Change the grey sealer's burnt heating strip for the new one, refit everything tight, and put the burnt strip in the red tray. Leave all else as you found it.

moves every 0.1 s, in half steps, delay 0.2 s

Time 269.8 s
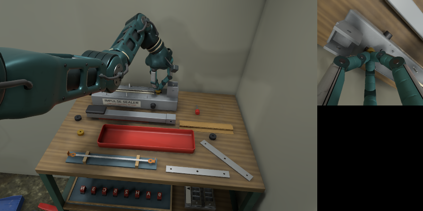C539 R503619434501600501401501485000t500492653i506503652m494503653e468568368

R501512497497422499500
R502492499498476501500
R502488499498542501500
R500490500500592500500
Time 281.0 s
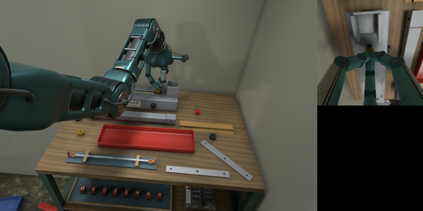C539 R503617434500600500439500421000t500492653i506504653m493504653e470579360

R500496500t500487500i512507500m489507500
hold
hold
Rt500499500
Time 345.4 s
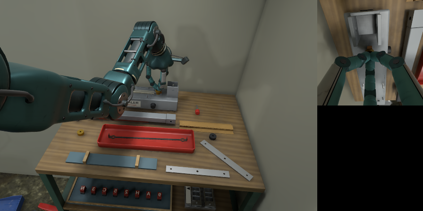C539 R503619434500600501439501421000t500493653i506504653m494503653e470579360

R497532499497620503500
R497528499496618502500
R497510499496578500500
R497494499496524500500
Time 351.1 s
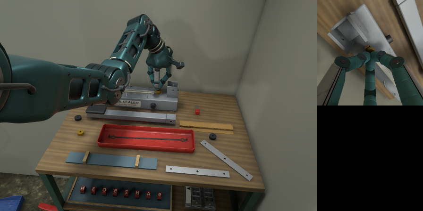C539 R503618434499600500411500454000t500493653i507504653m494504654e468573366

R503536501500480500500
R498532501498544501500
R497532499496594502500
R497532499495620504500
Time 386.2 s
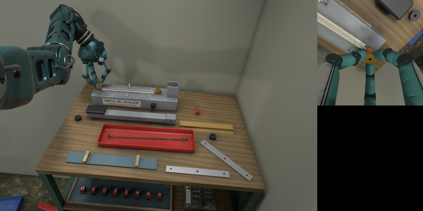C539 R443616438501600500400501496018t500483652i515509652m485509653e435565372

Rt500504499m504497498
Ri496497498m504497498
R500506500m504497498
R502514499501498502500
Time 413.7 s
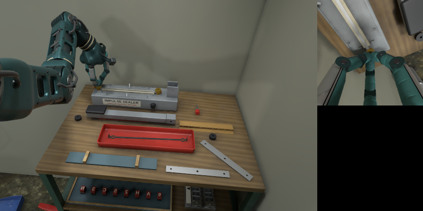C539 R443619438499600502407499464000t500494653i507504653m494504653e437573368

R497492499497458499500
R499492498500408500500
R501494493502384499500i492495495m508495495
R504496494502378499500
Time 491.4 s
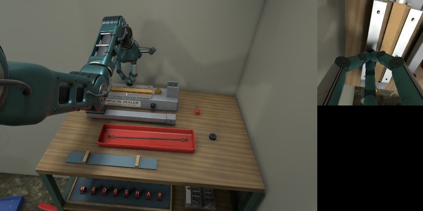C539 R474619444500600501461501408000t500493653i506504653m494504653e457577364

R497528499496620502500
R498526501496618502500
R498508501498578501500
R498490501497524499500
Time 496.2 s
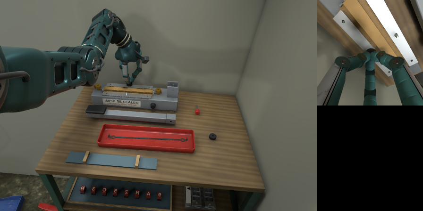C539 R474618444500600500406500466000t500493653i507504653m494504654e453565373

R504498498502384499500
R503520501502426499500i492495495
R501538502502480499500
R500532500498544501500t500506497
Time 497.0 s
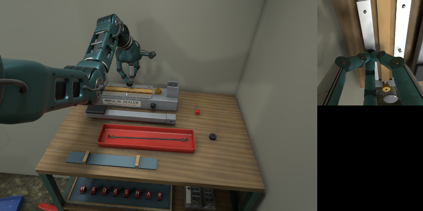C539 R474619444500600502426501433000t500493653i506504653m494503653e455575367

R498490501497524499500
R498488501497460499500
R499490498498408501500i491495495m509495495
R501496493500382500500t500507497
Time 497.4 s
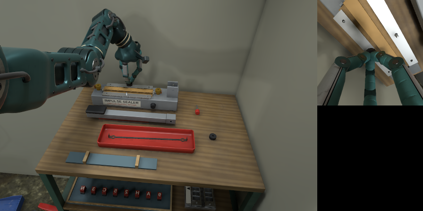C539 R474618445500600501406500466000t500493653i506504654m494504654e453566372

R505500496502384499500
R503520501501426497500
R502536504502480499500i492495495m508495495
R498532501498546501500
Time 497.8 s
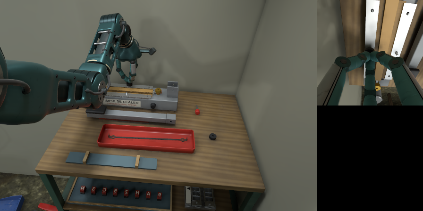C539 R474617444500600500457500410000t500492654i506504654m494504654e457576365

R498530496496594502500i491495495m509495495
R497530499496620502500t500508496i490494495
R497526499496618502500
R497508499497576499500
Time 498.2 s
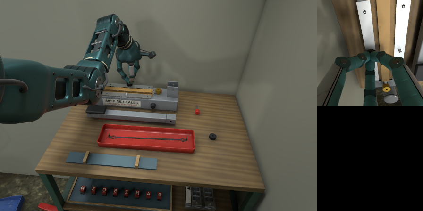C539 R474619444500600502426501433000t500493653i506504653m494503653e455574367

R497492499497524499500
R498488501497458499500i491495495
R499490498498408501500i491495495
R502494495500382500500t500507497
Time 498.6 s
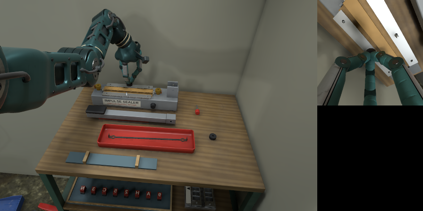C539 R474618444500600501406500466000t500493653i506504654m494504654e453566373

R503500497502386499500
R503520501502426499500m509495495
R501538502500480500500i492495495m508495495
R500532500498544501500
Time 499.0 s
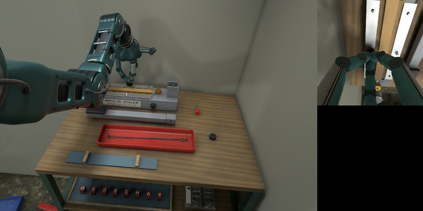C539 R474617444500600500456500410000t500493654i506504654m494504654e457576365

R498530496498594501500t500507496i491495495m509495495
R499530498496618502500t500508496m510494495
R497526499496618502500
R497510499496578500500
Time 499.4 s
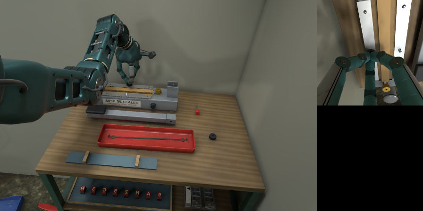C539 R474619444500600502426501433000t500493653i506504653m494504653e455575366

R497492499497528499500
R498488501497464499500i490494495
R499490498500412500500t500508496i490495495
R502494495500384500500t500507496i491495495m509495495
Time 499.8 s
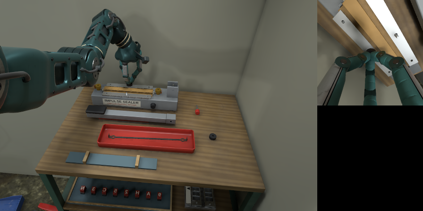C539 R474618444500600501405500467000t500493653i507504653m494504654e453566373

R503498497501382497500
R503516501501420497500
R501538502500472500500t500508496
R500534500498540501500i490494494m510494494
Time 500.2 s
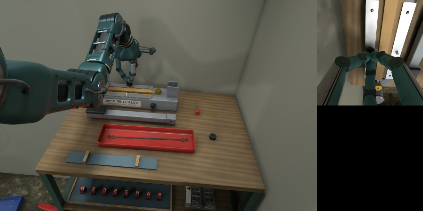C539 R474617444500600501455501410000t500492653i506504654m494504654e456576365

R499530498498592501500t500506498i493496497m507496497
R499530498496616502500t500508496i491495495m509495495
R498528501496618502500
R498512501498582501500m510494495
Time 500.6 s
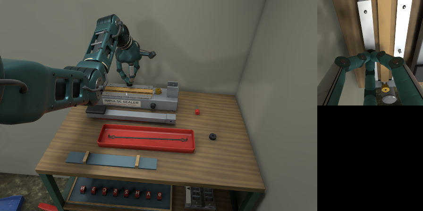C539 R474619444500600502427501431000t500493653i506504653m494503653e455575366

R497494499497536499500
R497488499497470499500m509495495
R499488498499416498500
R502494495500386500500i490494495m510494494
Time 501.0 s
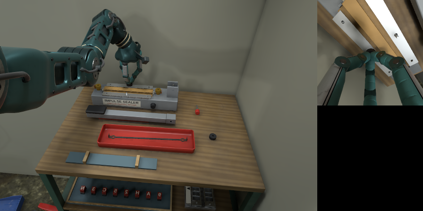C539 R474618444500600500405500468000t500493653i507504653m494504654e453566373

R503498497500382500500
R503516501502416499500
R502536504502466499500
R500534500500532500500
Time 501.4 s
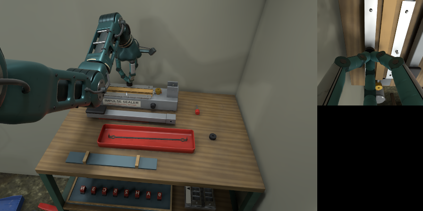C539 R474617444500600500454500411000t500493653i506504654m494504654e456576366

R498530496496588502500t500506498i493496497m507496497
R497530499495616502500t500505498i494497497m506496497
R497528499496620502500t500508496i491495495m509495495
R497514499497586499500
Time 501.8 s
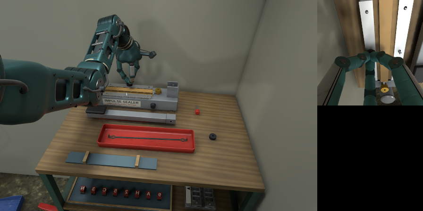C539 R474619444500600502429501430000t500493653i506503653m494503653e456575366

R497494499497540499500
R498488501497478499500
R500488500499420498500
R500494496500386500500
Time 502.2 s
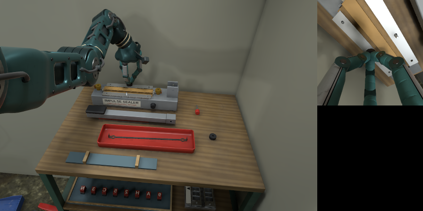C539 R474618444500600501405500469000t500493653i506504653m494504653e453565373

R502496495500380500500
R502500499502412499500
R503502503502458499500
hold
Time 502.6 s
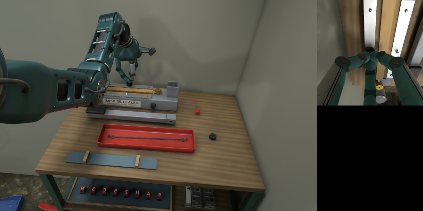C539 R474617444500600500453500412000t500493653i506504653m494504653e456576366

Rt500506497i493496496m507496496
hold
Rt500505497
R500506500i494496496m506496496
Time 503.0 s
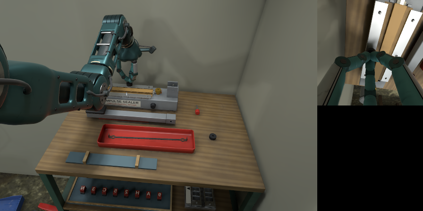C539 R474617444500600501462501408000t500493653i507504653m494504654e458577364

R498526501
R497538499498514501500
R499528498498558501500m507496497
R499528498496600502500t500508496i491495495m509495495
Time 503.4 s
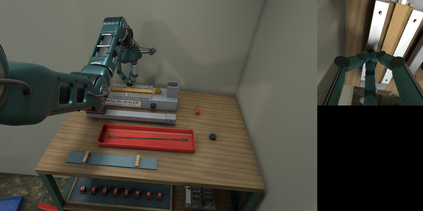C539 R474619444500600501461501408000t500492653i507504653m494504653e458578364

R497528499496620502500t500508497
R497522499496610500500i490494496m510494496
R497504499497566499500
R497490499497510499500
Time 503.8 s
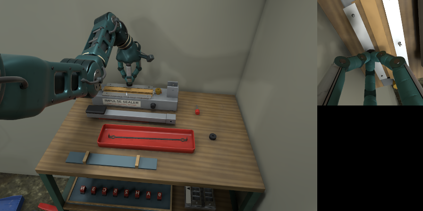C539 R474619444500600502411501454000t500493653i506504652m494503653e454571369

R497488499498446501500i491495495m509495495
R499490498498400501500t500506497i493496496m507496496
R502496495500380500500
R504504498502392499500
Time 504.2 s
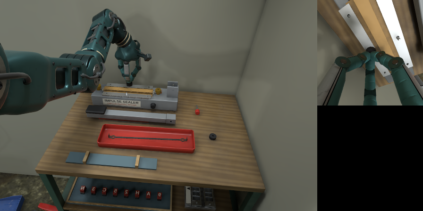C539 R474618444499600500416499446000t500492654i506504654m494504654e453569371

R503524501502436499500t500507497i492495495m508495495
R501536502500492500500
R499530498498556501500t500505498i494497497m506497497
R499530498498602501500t500507496i491495495m509495495
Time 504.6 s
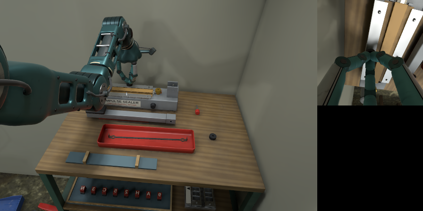C539 R474619444500600501461501408000t500492654i506504653m494503654e458577364

R499530498496622502500t500508496
R498524501496612502500i490494495m510494495
R498504501496568500500
R498490501497510499500
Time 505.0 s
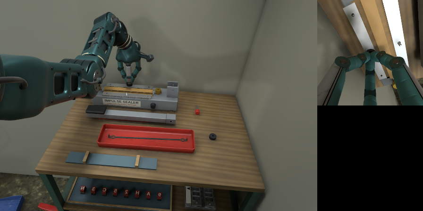C539 R474619444499600502412500453000t500493653i506504653m494503653e454571369

R500488500499446498500m509495495
R500490496500402500500t500507497i492495495m508495495
R501496493500382500500
R504504498501392497500
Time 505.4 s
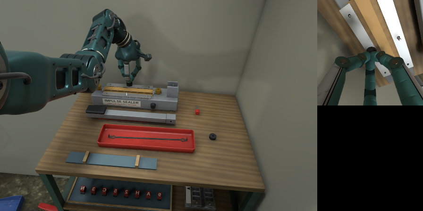C539 R474618445500600500416500446000t500492653i506504654m494504654e453569371

R503524503501434497500
R501536502500492500500
R499530498499556503500t500506498i494496497m506496497
R498530496496602502500t500508496i490494495m509495495
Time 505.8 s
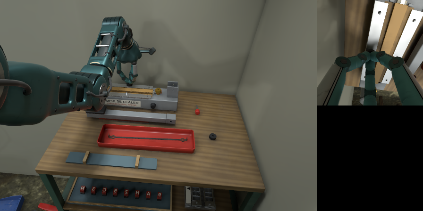C539 R474619444501600501461501408000t500493654i506504653m494503653e457577364

R497530499495622502500
R497524499496612502500t500507496i491495495
R497504499497568499500t500508496i490494495
R497490499497512499500m510494495
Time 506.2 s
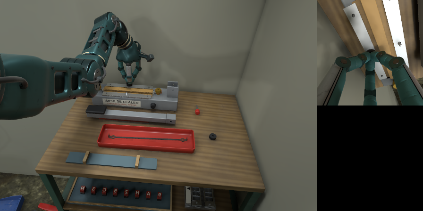C539 R474619444499600501412500453000t500493653i506504653m494503653e454571369

R498488501497446499500
R501492497500400500500t500508497i491495495m509495495
R502496495500382500500t500507497i492495495
R503502497501392497500t500506497i492496496m508496496
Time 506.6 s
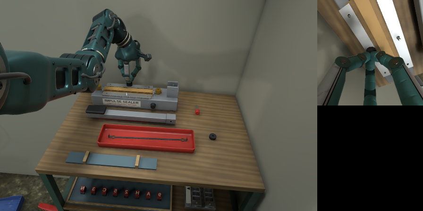C539 R474618445499600500416500446000t500493653i506504654m494504654e453569371

R503522501502436499500i493496496m507496496
R501538502500492500500
R499530498498556501500t500507497i492496496m508496496
R499530498496602502500t500508496i491495495m509495495
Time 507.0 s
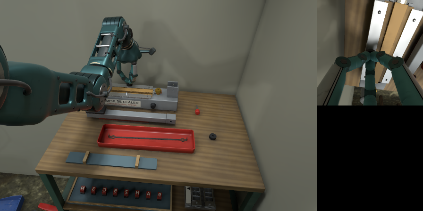C539 R474619444500600501461501408000t500493654i506504654m494504654e457578364

R497530499496622502500i490495495
R498524501496610502500
R498504501497568499500m510494495
R498490501497512499500
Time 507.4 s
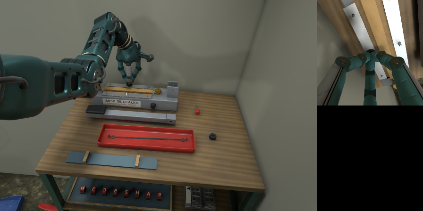C539 R474619444500600502412501453000t500493653i506504653m494503653e454571369

R497488499497448499500
R500492496500402500500t500507497i491495495m509495495
R502496495500380500500m508495495
R504502498502392499500i492495495
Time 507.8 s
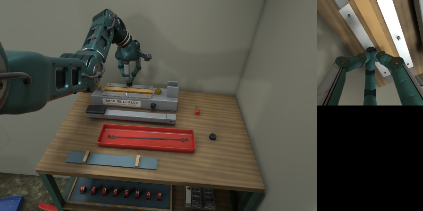C539 R474618444500600500416499446000t500493653i506504654m494504654e453569371

R503524503502436499500t500507497i492496496
R501538502500492500500
R499530498498556501500t500508496i490494495m510494495
R498530496496602502500t500507496i492495495m508495495
